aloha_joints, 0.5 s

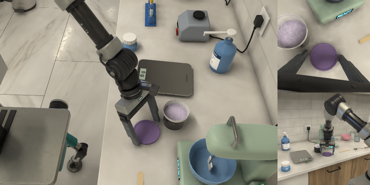R joints 150 -52 140 99 41 25 -173, 617 -53 927, 29 -22 -93, -58 -81 0, 107. Torso joints 273. Camera 588 -508 1710, 0 62 -79, 100 3 2
[2.626, -0.911, 2.439, 1.720, 0.716, 0.443, -3.026, 0.83, 0.273]

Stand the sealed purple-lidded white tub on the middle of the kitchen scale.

[2.598, -0.876, 2.396, 1.726, 0.690, 0.485, -3.003, 0.62, 0.273]
